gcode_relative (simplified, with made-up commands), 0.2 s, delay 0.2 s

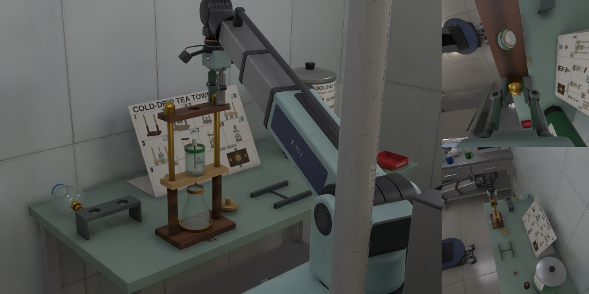R 706 -201 377, -1 0 -100, 99 -15 -1, 26. Base. Camera -512 799 791, 72 -60 -33, -64 -77 0

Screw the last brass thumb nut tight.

G91 G1 X-0.3 Y0.4 Z-0.1 A-0.1 B-0.1 C-25.9 S0.0
